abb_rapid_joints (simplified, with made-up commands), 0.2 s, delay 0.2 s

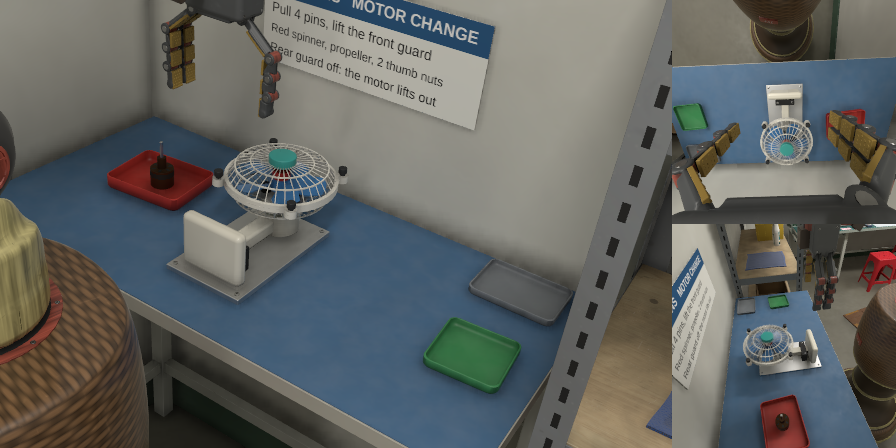R joints -12 -12 31 111 0 51 1, 433 89 1091, 0 0 -100, -19 98 0, 132. Torso joints 248. Base. Camera -216 -705 1565, 63 56 -54, 70 -71 9
MoveAbsJ [-12.4,-12.3,30.6,110.7,-0.2,51.1,1.3], v10, fine, tool0;
g_MoveTo 131.7;
Set_torso [248.3];
Set_base [0.0,0.0,0.0];

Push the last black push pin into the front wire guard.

Stop;
